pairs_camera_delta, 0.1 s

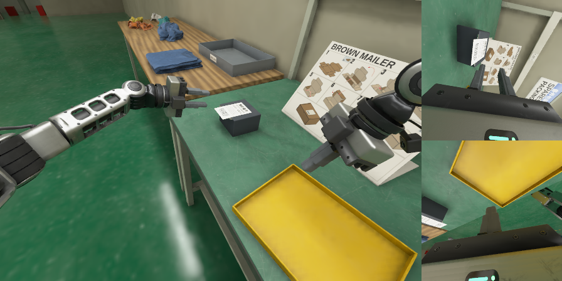R 204 51 390, -40 62 67, -1 73 -68, 0. L -21 -133 605, 89 -5 44, 24 -79 -56, 30. Base. Head 11 41. Camera 448, 0 -75 -66

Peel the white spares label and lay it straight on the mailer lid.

R: position x=+0 y=+0 z=+0 | L: position x=+0 y=+1 z=+2 rotation rx=+0.1 ry=-0.2 rz=+0.0 | base forward=+0 left=+0 turn_left=+0.0
